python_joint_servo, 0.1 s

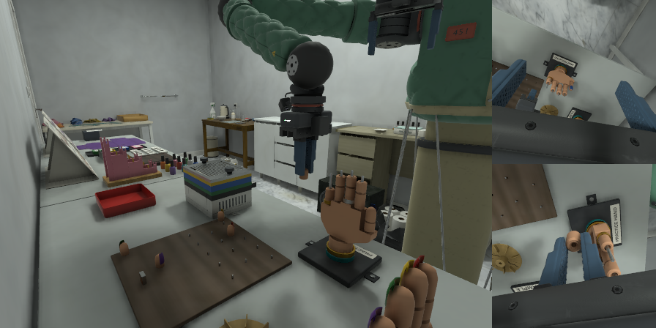R joints 101 49 -122 116 85 -65 -13, 676 -234 1006, 1 0 -100, -98 19 -1, 17. L joints 144 4 -121 128 131 -45 91, 441 -134 1262, 0 0 -100, 0 100 0, 110. Torso joints 832. Base. Camera 1161 32 1167, -72 -64 -27, -66 75 -2
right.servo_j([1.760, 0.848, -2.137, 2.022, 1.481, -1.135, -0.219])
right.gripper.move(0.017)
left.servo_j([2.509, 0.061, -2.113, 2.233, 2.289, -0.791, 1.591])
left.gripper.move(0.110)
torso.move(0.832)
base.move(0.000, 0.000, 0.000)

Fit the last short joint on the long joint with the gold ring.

right.servo_j([1.781, 0.827, -2.109, 2.088, 1.491, -1.168, -0.138])
right.gripper.move(0.000)
left.servo_j([2.509, 0.060, -2.114, 2.231, 2.289, -0.791, 1.591])
